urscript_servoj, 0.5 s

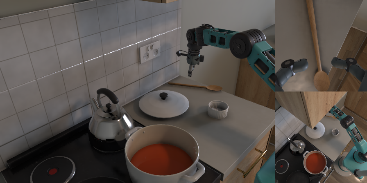R joints 12 55 50 12 64 41, 675 -183 87, 15 -13 -98, 40 -90 18, 31, tips 0 -26 107, 19 83 111, 0 21 109, -19 85 110. Camera -37 840 693, 65 -57 -50, -68 -73 -5
servoj([0.2173, 0.9662, 0.8714, 0.2137, 1.1227, 0.7241])
rq_move(179)
set_thumb([0.000, -0.026, 0.107])
set_index([0.019, 0.083, 0.111])
set_middle([0.000, 0.021, 0.109])
set_ring([-0.019, 0.085, 0.110])

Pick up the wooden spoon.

servoj([0.2243, 1.0142, 0.7799, 0.2818, 1.1730, 0.6283])
rq_move(189)
set_thumb([0.000, -0.022, 0.108])
set_index([0.019, 0.086, 0.108])
set_middle([0.000, 0.020, 0.109])
set_ring([-0.019, 0.087, 0.109])
